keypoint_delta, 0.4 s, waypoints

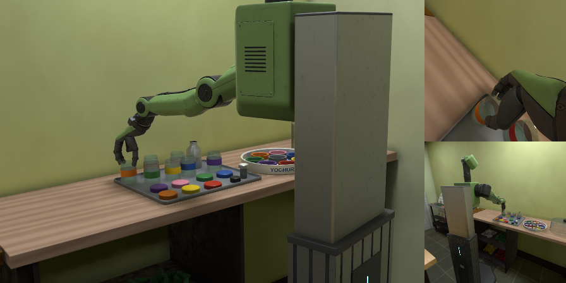R -304 414 1678, 0 100 0, -80 0 60, 44, tips 15 17 124, 24 76 125, 6 76 125, -10 40 63. Base. Camera 496, -1 21 98, 100 3 0

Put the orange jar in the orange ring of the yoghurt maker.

R513443509489500506514501490t501521496i499489498m500488497r500501496 B500500500
